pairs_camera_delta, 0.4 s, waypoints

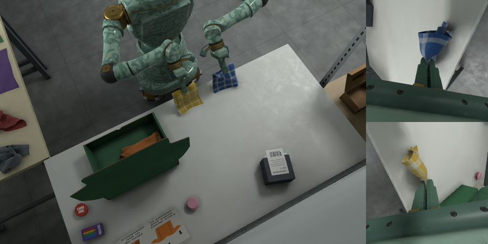R 8 -155 1475, 33 81 49, 32 39 -86, 3. L 203 -253 1505, 33 80 51, -32 -41 85, 3. Base. Camera 2210, -5 -37 -93

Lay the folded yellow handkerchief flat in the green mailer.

R: position x=+6 y=-3 z=-57 rotation rx=+23.8 ry=-11.6 rz=+3.8 grip=-3 | L: position x=+6 y=-3 z=-58 rotation rx=+23.4 ry=-12.0 rz=+3.8 grip=-3 | base forward=+0 left=+0 turn_left=+0.0
